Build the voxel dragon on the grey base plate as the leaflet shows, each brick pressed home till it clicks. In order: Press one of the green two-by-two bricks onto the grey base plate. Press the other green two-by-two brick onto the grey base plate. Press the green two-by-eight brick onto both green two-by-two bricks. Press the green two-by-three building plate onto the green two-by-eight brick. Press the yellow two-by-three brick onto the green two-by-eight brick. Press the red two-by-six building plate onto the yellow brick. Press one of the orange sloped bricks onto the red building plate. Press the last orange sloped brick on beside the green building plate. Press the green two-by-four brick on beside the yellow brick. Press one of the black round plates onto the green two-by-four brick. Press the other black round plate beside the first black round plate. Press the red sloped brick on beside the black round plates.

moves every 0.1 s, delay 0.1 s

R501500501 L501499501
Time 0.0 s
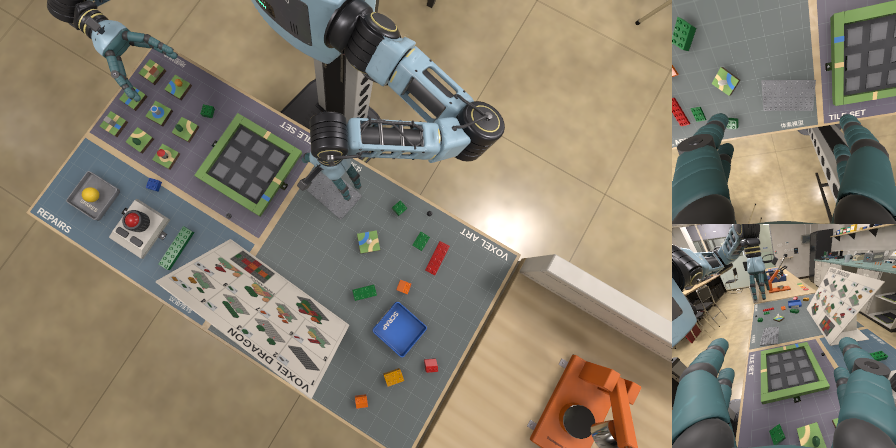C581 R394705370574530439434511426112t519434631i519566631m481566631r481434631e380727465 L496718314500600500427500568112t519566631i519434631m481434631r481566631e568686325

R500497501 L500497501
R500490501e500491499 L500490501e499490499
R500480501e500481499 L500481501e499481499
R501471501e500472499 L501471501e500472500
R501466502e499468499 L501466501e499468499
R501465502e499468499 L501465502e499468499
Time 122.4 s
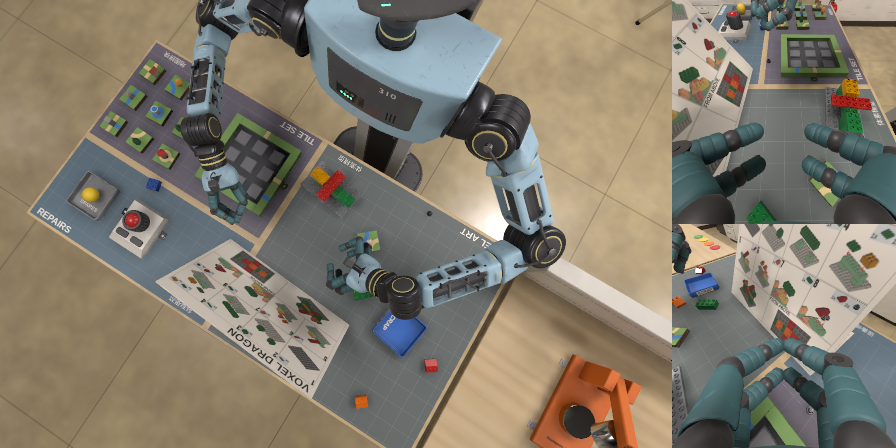C581 R435738293520559422403500475000t519493630i519507630m481506630r481493630e430712412 L499738265436565541553500584034t519525609i519475610m481475610r481525610e605706272

L501499500
hold
hold
hold
Rr500504499
L499500502
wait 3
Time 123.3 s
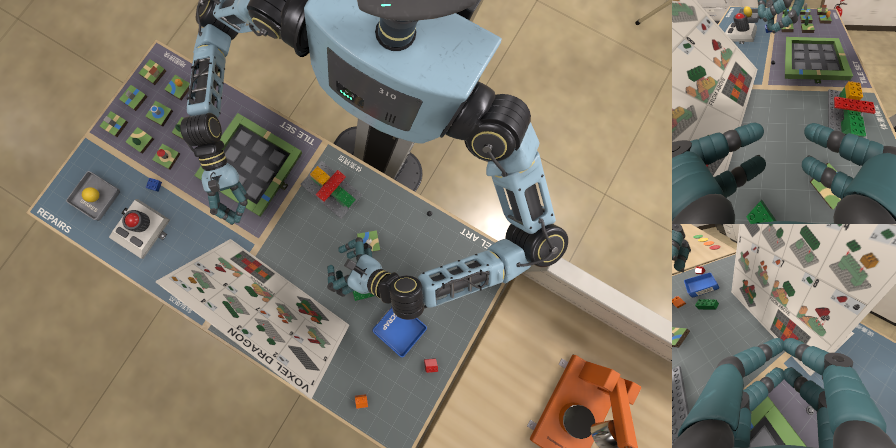C581 R435738293520559422403500475000t519493630i519507630m481506630r481493630e430712412 L499737265435564539552500586034t519525609i519475610m481475610r481525610e605706273

hold
B500500502
B500500508
B500500518
B499500529
B499501538
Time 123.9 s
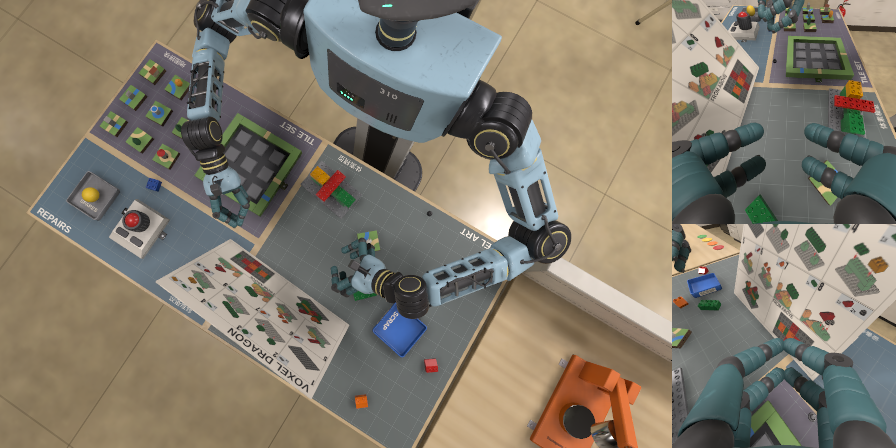C581 R438738290523559422404500472000t519493630i519507630m481506630r481493630e429712410 L502737264433565537549500587034t519525609i519475610m481475610r481525610e607706274

B499501547
B499501555
B499500563
B498501569
B498501575
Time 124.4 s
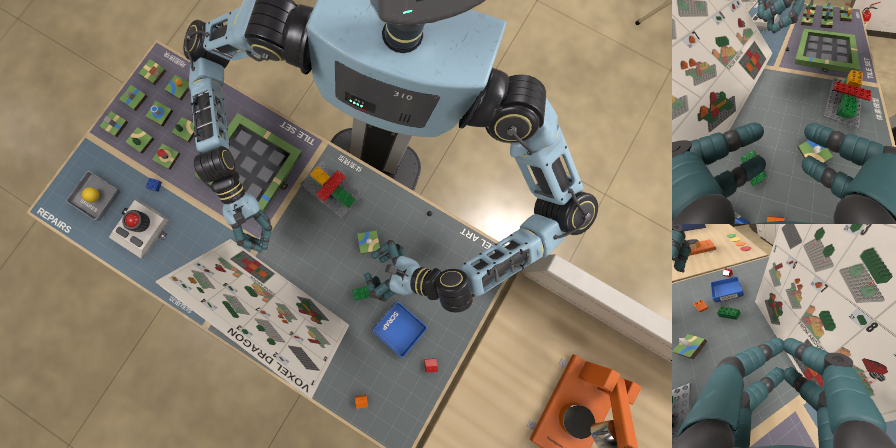C581 R454738274537559428411500454000t519493630i519507630m481506630r481493630e424712392 L522737260427564524532500595034t519525609i519475610m481475610r481525610e622706289

B498501580
Ri500496499r500503499 B499501583
B498501585
B498501586
B498501587
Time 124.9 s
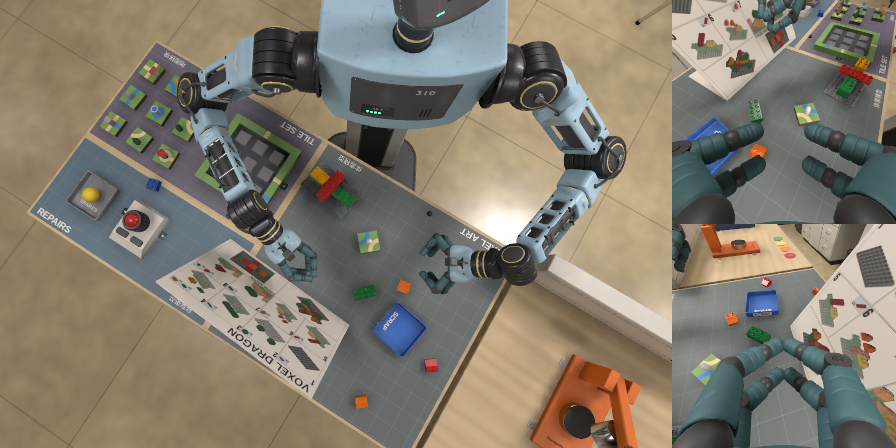C581 R485738256556559442428500431000t519493630i519506630m481506630r481493630e422712361 L554737262424564502503500600034t519525609i519475610m481475610r481525610e641706318

B499501585
B498501582
B498501578
B498501574
B499500568
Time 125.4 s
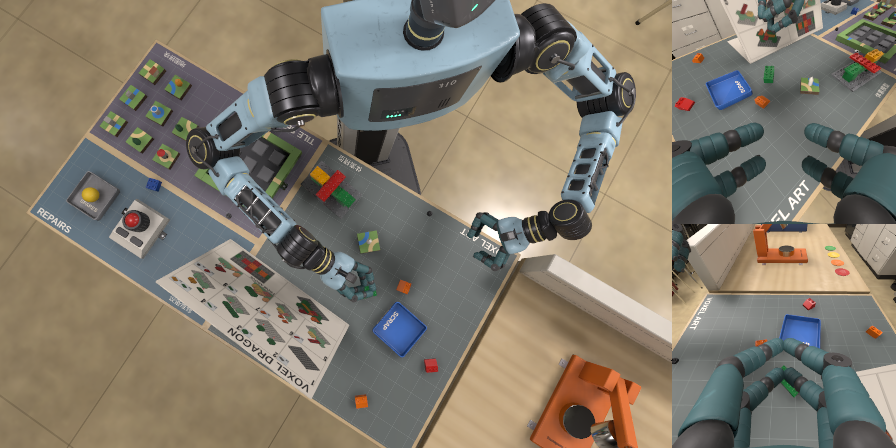C581 R520738247570559461451500413000t519493630i519506630m481506630r481493630e429712329 L584737274426564480474500597034t519525609i519475610m481475610r481525610e651706353

B499500561
B499500553
B499501545
B499501536
B499501526
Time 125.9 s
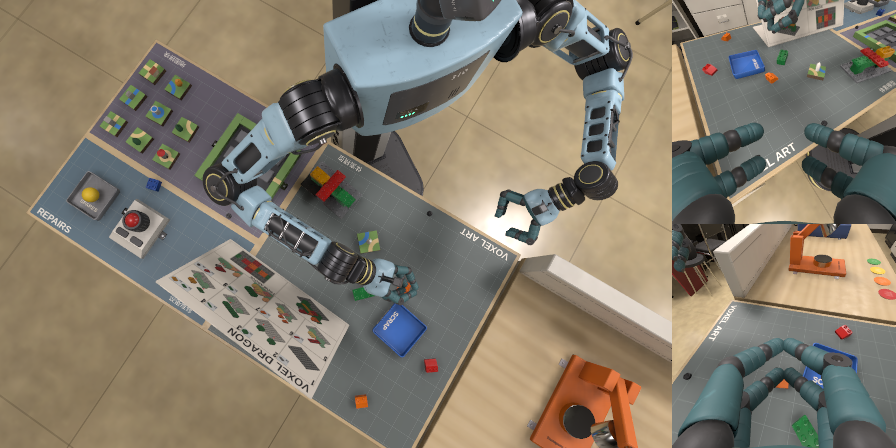C581 R543738247577559475469500405000t519493630i519506630m481506630r481493630e439712308 L601737286432564466455500590034t519525609i519475610m481475610r481525610e652706378

B500500516
hold
hold
hold
hold
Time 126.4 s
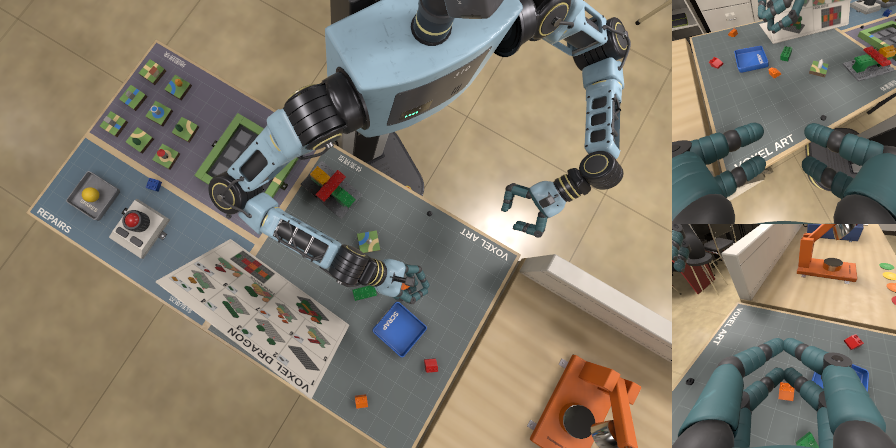C581 R548738248578559478473500404000t519493630i519506630m481506630r481493630e443712304 L604737288433565463452500588034t519525609i519475610m481475610r481525610e651706385

hold
R500497501500501500500i500497499
R499498500500503500500t500494500i500505500m500504500r500495500
R499515499500506500500t500483501i500517501m500517501r500483501
R498537498500509500500t500477501i500524501m500524501r500477501
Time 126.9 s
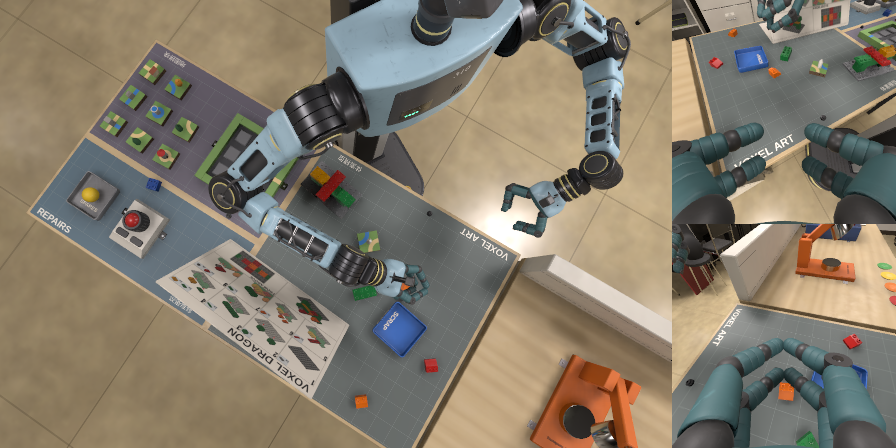C581 R548738248577559477471500404001t519491630i519508631m481508630r481492630e443712304 L604737289433565463452500588034t519525609i519475610m481475610r481525610e651706385

R498556499500509500500r500480500
R499562499499508500500m500512500
R499557500r500495500
R500546501i500501500
R499530501i500500499
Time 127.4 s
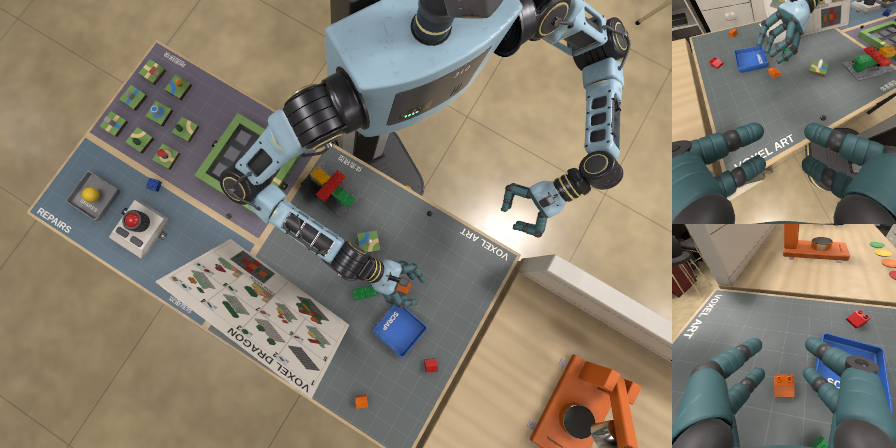C581 R548759247575559469462500408044t519470631i519530632m481530631r481470631e446719311 L604737289433565463452500588034t519525609i519475610m481475610r481525610e651706385

R499515501500501500500t500501500r500501500
Ri500499500m500499500
Ri500499500
hold
hold
R500506501
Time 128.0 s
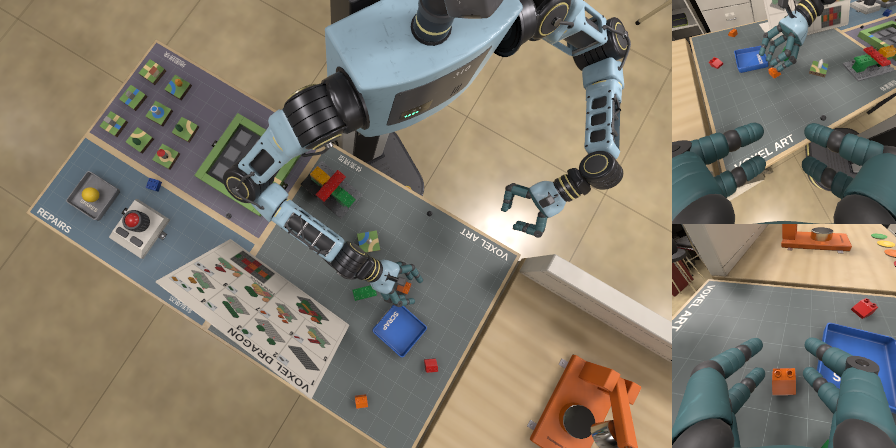C581 R548764247575559468461500408043t519470631i519529631m481529631r481470631e448720312 L604737289433564463452500588034t519525609i519475610m481475610r481525610e651706385

R500511501501499500500
R500516501
R499516501
R499514500
R499510501
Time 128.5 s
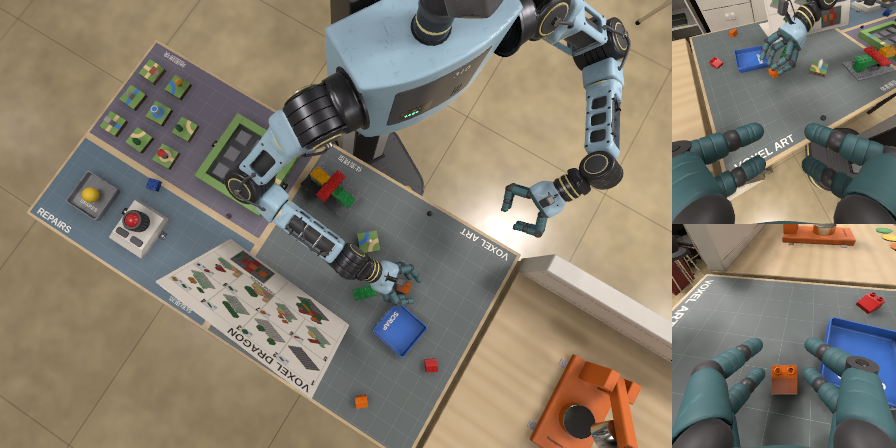C581 R548768247575559469462501408043t519470631i519529631m481529631r481470631e449721312 L604737289433564463452500588034t519525609i519475610m481475610r481525610e651706385

hold
hold
hold
hold
Rt500506500i500490500m500495500r500511500
R500500501
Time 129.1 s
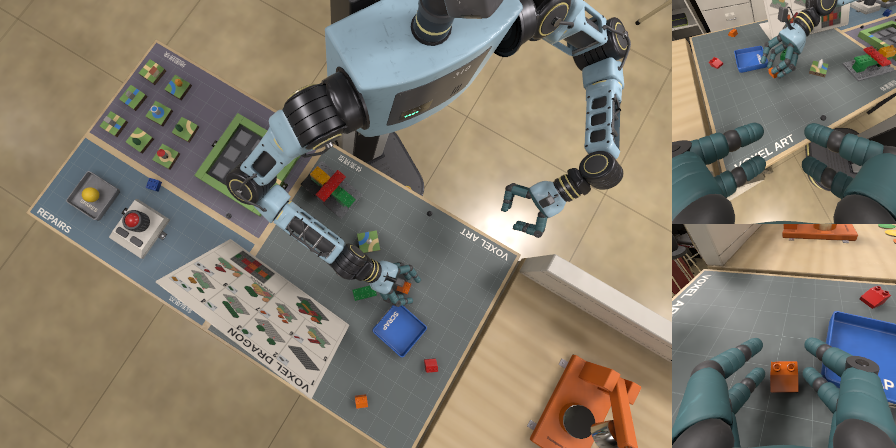C581 R548771247575559469462501408043t519470631i519529631m481529631r481471631e449721311 L604737289433564463452500588034t519525609i519475610m481475610r481525610e651706385

Rt500506500i500495500m500495500r500506500
Rt500506500i500496500m500494500r500504500
Rt500505500m500498500
Rt500506498i500490497m500490497r500511497
Rt500511496i500481493m500480493r500521492
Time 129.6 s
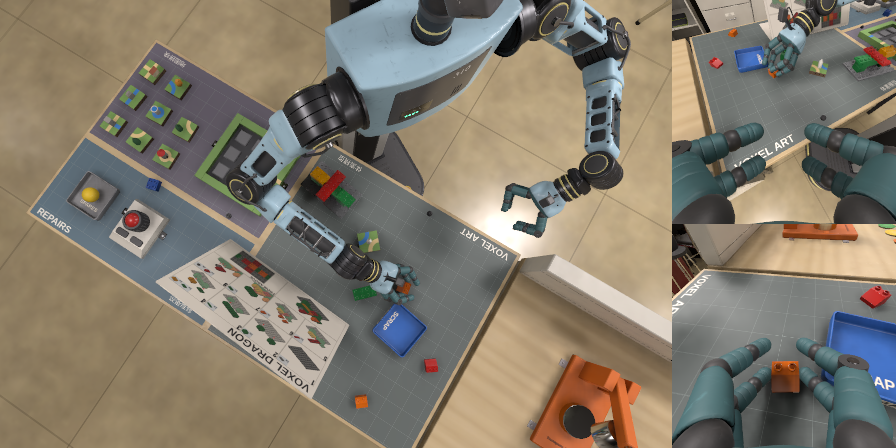C581 R548771247575559469462501408024t519480631i519520631m481524632r481479632e449721312 L604737289433564463452500588034t519525609i519475610m481475610r481525610e651706385

Rt500501500i500500501m500495499r500502499
Rt500497501i500505502m500495500
Rm500494500
Rm500493500
Rm500493499r500504499
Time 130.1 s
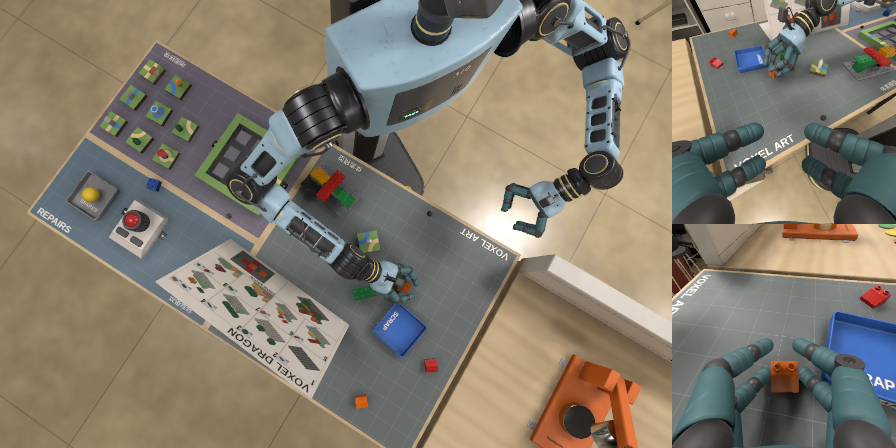C581 R548771247575559469462501408020t519481631i519517631m481522632r481478631e449721312 L604737289433564463452500588034t519525609i519475610m481475610r481525610e651706385

Rm500493498r500505499
Ri500501500m500492498r500506499
R499499501
R500493502500497500500m500492498r500507499
R501487504500494500500r500508499
R503482506500488500500m500492497r500509498
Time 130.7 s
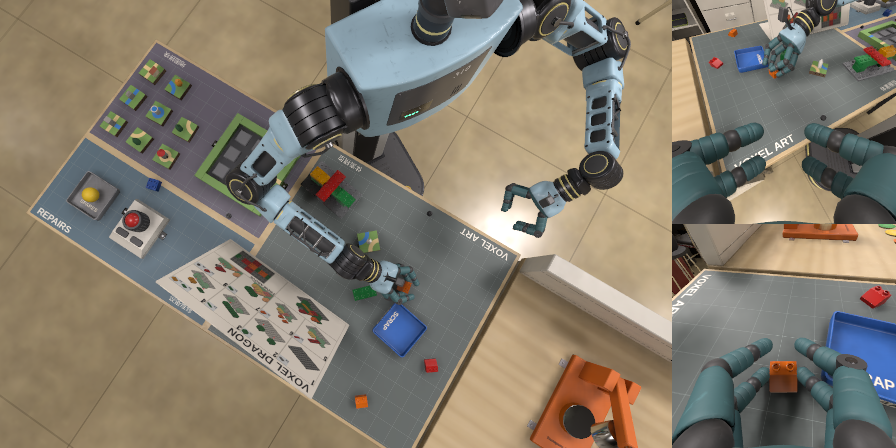C581 R548771247575559470462501407022t519481631i519519631m481521632r481477632e449721311 L604737289433564463452500588034t519525609i519475610m481475610r481525610e651706385

R505480509500483500500m500491497r500510498
R505481512500479500500r500510497
R505483513500476500500r500511497
R505485515500474500500m500490497r500512497
R504486515500473500500
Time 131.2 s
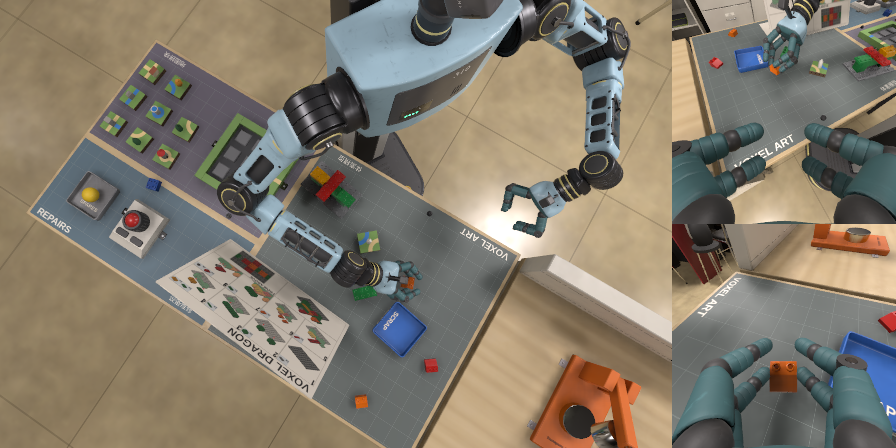C581 R550764251579559487483500401022t519481631i519519631m481521632r481478632e446715303 L604737288433564463452500588034t519525609i519475610m481475610r481525610e651706385

R504487516500473499500r500513496
R503489516500473499500
R502490517500473499500m500489497r500514496
R501491517500474500500m500489496
R500491517500474500500m500488496r500514495
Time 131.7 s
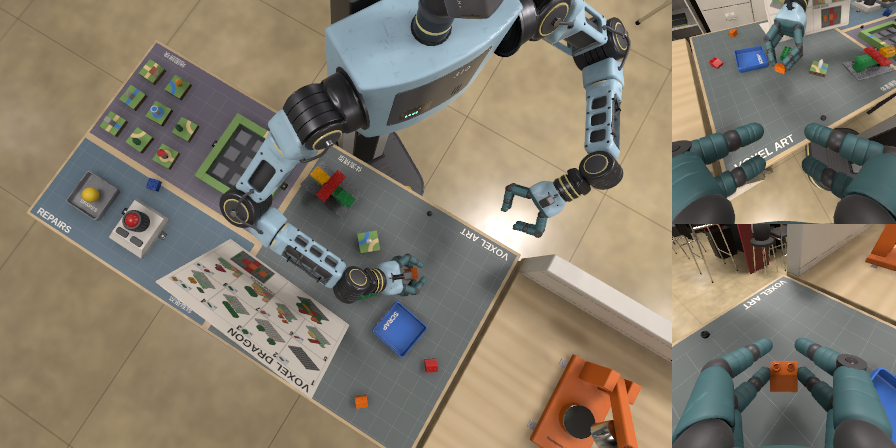C581 R551759257579559516520500402022t519481631i519519631m481521632r481478632e449714296 L604737289433565463452500588034t519525609i519475610m481475610r481525610e651706385

R499492517500474500500r500515495
R498492518501473500500m500487496
R496493519500473500500r500515495
R495494520500473500500m500486495
R494495520500474500500m500485495r500516494
